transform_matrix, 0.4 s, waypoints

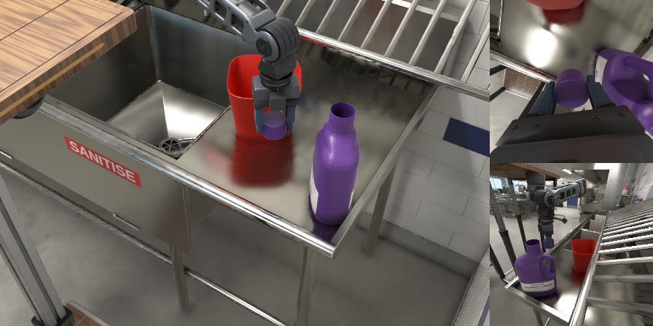R 665 -371 1067, 0 0 -100, 62 -79 0, 57. Camera -140 -819 1891, 58 38 -72, 54 -84 -1
matrix: 0.787 0.617 0.004 0.665 0.617 -0.787 -0.003 -0.371 0.002 0.005 -1.000 1.067; gripper: 0.057

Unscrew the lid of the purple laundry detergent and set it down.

matrix: 0.793 0.610 0.005 0.665 0.610 -0.793 -0.003 -0.371 0.003 0.006 -1.000 0.957; gripper: 0.048
